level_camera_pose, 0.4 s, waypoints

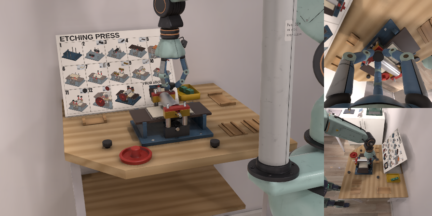R 21 351 1115, 0 100 -1, 48 -1 -88, 22, tips 0 -18 146, 17 11 145, -17 9 146. Base. Camera 482, -1 36 93, 100 2 0
R505588529500600499548499412022t500500500i500500500m500500500 B500500500

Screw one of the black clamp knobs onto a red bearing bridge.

R505589529500600499548499412008t500509496i489493495m513492494
